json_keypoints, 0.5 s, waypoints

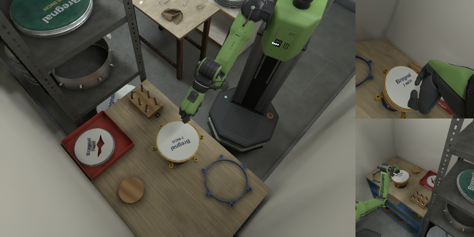R 596 -212 217, 11 -2 -99, 98 -19 11, 6, tips 18 32 106, 18 62 108, 6 43 74, -10 40 66. Base. Camera 1031 -46 1116, -41 -21 -89, -46 89 0
{"arm": {"points": [583.1, -209.9, 335.9, 583.6, -209.7, 215.2, 608.7, -214.5, 218.1], "thumb": [18.0, 32.0, 106.3], "index": [17.9, 62.1, 107.7], "middle": [6.5, 43.3, 74.2], "ring": [-10.0, 39.9, 66.0]}, "base": [0.0, 0.0, 0.000]}

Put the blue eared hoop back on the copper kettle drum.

{"arm": {"points": [583.5, -209.6, 335.5, 547.4, -202.4, 210.7, 645.3, -221.3, 221.7], "thumb": [17.1, -6.0, 124.5], "index": [21.3, 101.5, 125.2], "middle": [5.4, 95.1, 125.0], "ring": [-10.1, 40.8, 65.3]}}
